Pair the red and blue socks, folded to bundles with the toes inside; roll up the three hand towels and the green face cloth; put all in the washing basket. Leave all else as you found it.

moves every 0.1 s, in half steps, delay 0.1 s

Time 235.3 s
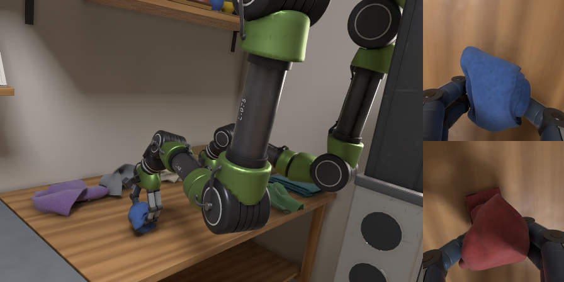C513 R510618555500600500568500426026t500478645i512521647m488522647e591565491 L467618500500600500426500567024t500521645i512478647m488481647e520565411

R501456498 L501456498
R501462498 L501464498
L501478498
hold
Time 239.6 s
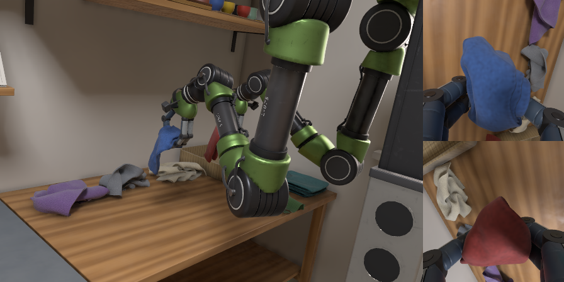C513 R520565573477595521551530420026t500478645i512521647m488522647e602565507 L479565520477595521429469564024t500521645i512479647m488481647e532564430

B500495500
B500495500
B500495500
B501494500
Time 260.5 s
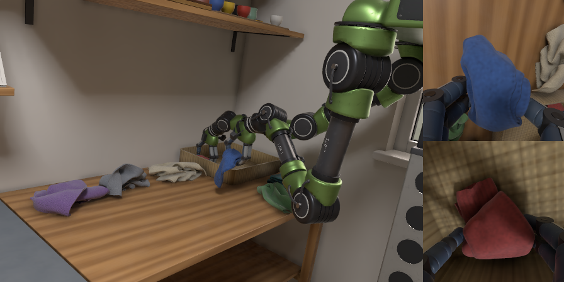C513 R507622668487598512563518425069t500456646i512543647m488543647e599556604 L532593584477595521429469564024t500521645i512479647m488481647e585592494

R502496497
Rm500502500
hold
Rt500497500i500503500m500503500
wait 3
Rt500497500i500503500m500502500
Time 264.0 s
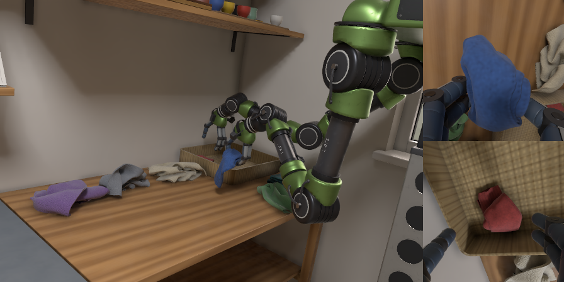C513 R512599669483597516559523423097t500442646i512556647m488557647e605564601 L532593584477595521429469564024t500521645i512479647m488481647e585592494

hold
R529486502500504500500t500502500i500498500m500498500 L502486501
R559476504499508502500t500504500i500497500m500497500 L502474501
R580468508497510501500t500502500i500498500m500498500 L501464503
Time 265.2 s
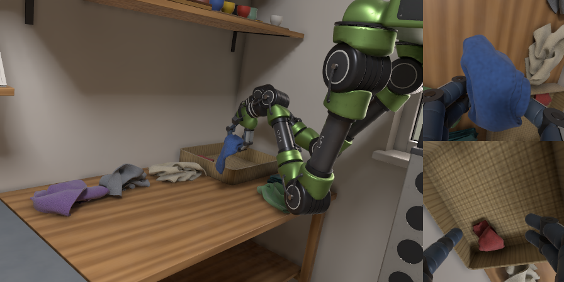C513 R544586672484598515547521414079t500452646i512547647m488548647e620575600 L531579586477595521429469564024t500521645i512479647m488481647e581590503

R588484471495506497500t500504500i500496500m500496500 L502482515
R586492458494506494500t500504500i500496500m500496500 L503490518
R586496451494506494500t500504500i500496500m500495500 L501494520
R587498446494506494500t500505500i500495500m500495500 L503496521
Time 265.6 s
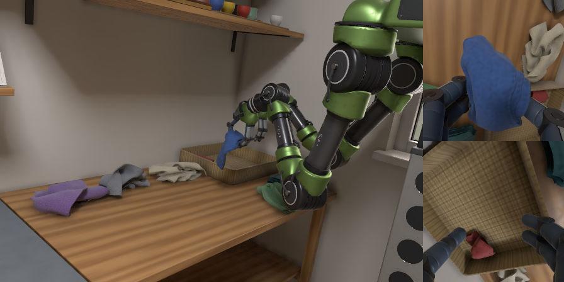C513 R560584668486598513544518412070t500456646i512543647m488543647e627580597 L532576589477595521430469564024t500521645i512479647m488481647e579589508

R588498445494504494500t500505500i500495500m500495500 L503496521
R589498446494504494500t500505500i500495500m500495500 L503496521
R589500446494504494500t500504499i500497499m500497499 L502496523
R587500446494506494500t500512498i500491499m500490499 L504496524
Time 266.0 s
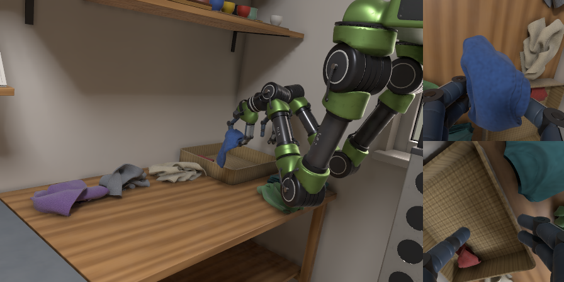C513 R575584658489599510542514410058t500462646i512538647m488538647e636585591 L532576593477595520430469564024t500521645i512479647m488481647e579588511

R587500446494506494500t500505500i500495500m500495500 L504496524
R583500448494506494500t500501500i500499500m500499500 L504498527
R577500450494504494500t500505500i500495500m500496500 L505496534
R561502456494504494500t500500501i500499500m500500501 L509498549
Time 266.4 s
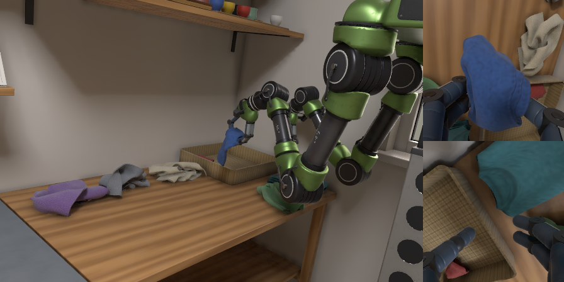C513 R590584649492599508539510409048t500468645i512533646m488532646e644589584 L532575597477595521430469564024t500521645i512479647m488481647e578587514

R544504464t500503500i500497500m500497500 L514498568502500501500
R533504471496504495500t500498500i500499500m500499500 L515500583503502502500
R525506476t500499500 L517500592
R521504475497504498500 L520500596503502502500
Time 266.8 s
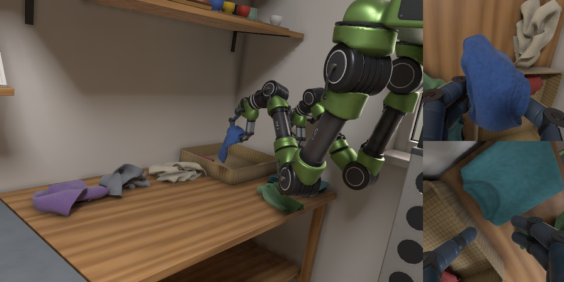C513 R597585644494600506538507408043t500470645i512530646m488530647e649591580 L534575608476595521430468564024t500521645i512479647m488481647e578584521

R518506476497504498500 L519500597
R518506476497504498500 L521500597502502504500
R518506476498504496500t500501500 L520500596
R521506475i500499500m500499500 L520500596502502504500
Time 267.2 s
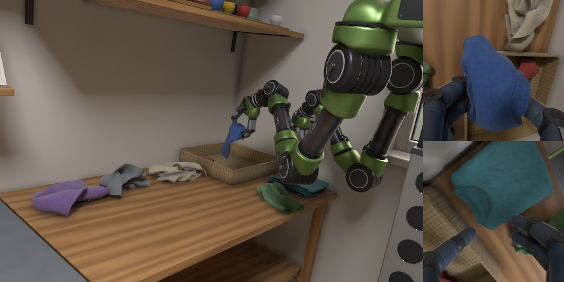C513 R600586640496600504536505407044t500469646i512530646m488530647e652591577 L537576625475594522431467564024t500521645i512479647m488481647e578578532

R521506475498504496500 L517500596503502502500
R520504477497504498500t500504499i500497499m500497499 L519500597503502502500
R518504476497504498500t500501500i500500501m500499500 L519498597505502503500
R518506476497504498500t500503500i500498500m500497500 L519498597
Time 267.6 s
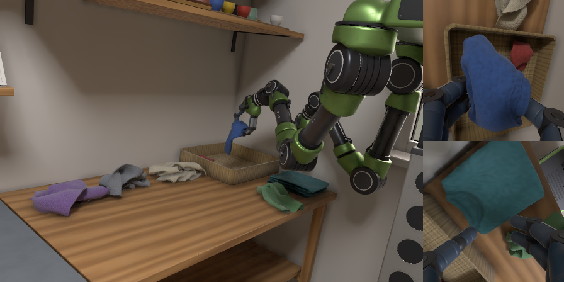C513 R604587636498600503534503406041t500470645i512529646m488529646e654592574 L540576642474594523432466565024t500521645i512479647m488481647e579571543

R518506476t500500501i500501500m500501500 L520498596
R521506475498504496500i500499500m500499500 L518500595503502502500
R518504476t500499500 L517500589
R514504483 L512498562503502502500
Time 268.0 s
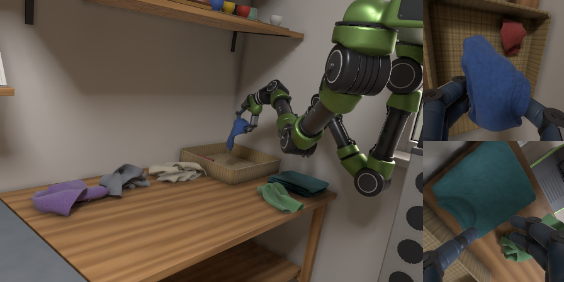C513 R607589632499600501532501405039t500472646i512528647m488528646e657592571 L544577662473593524433464565024t500521645i512479647m488481647e580560554

hold
hold
hold
Rm500501500 L499498497
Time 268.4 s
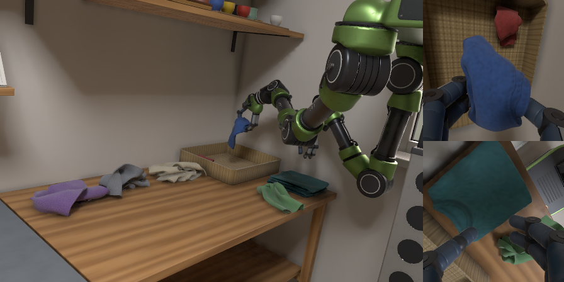C513 R609589631500600501531501405039t500471645i512528647m488527646e659592569 L545577668472593525434463565024t500521645i512479647m488481647e581554559

hold
hold
R499498497
hold
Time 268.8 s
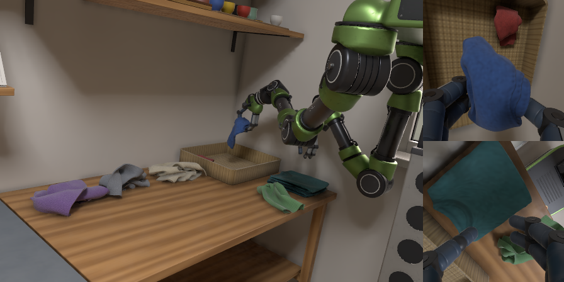C513 R609589631500600501531501405039t500471645i512528647m488528646e659592569 L545577668472593525434462565024t500521645i512479647m488481647e581554559

R496498495
hold
hold
hold
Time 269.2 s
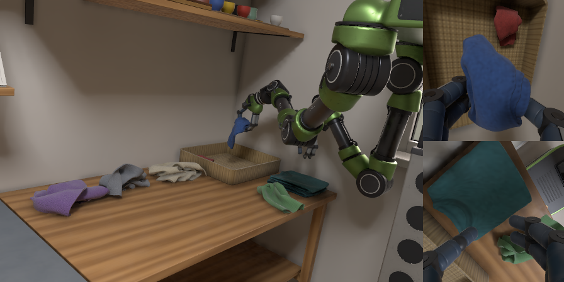C513 R608589630500600501531501405039t500471645i512528647m488528646e659592569 L545577668472593525434462565024t500521645i512479647m488481647e581554559

hold
hold
hold
hold
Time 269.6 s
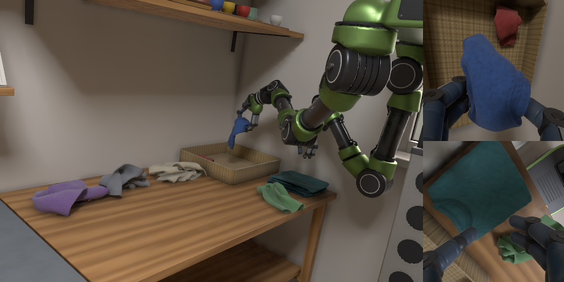C513 R608589630500600501531501405039t500471645i512528647m488528646e659592569 L545577668472593525434462565024t500521645i512479647m488481647e581554559

L495522504498500499500
L491548513
L488568519497500498500
L490574520498500496500
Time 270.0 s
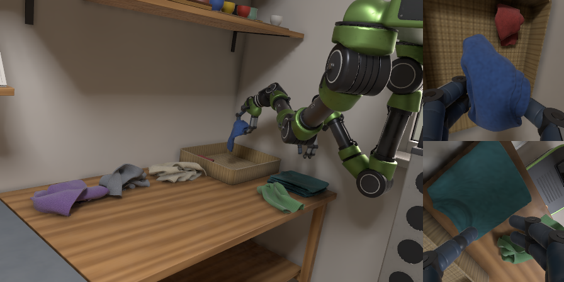C513 R608589630500600501531501405039t500471645i512528647m488528646e659592569 L544582670473593524434463565024t500521645i512479647m488481647e581553560

L489574517
L488570511499500497500
L483568496498498496500
L481562485497498493500
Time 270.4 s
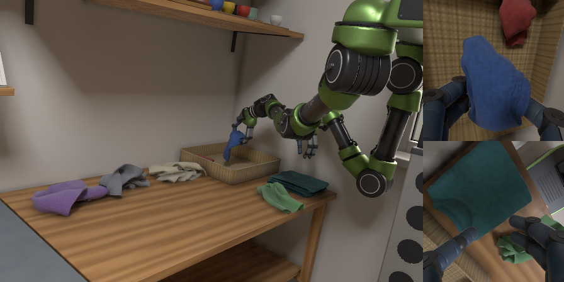C513 R608589631500600501531501405039t500471645i512528647m488528646e659592569 L542593673474594523433466566024t500521645i512479647m488481647e579549562

L477558473495498492500
L476556468495498492500
L475548465497498493500
L476542463496498495500
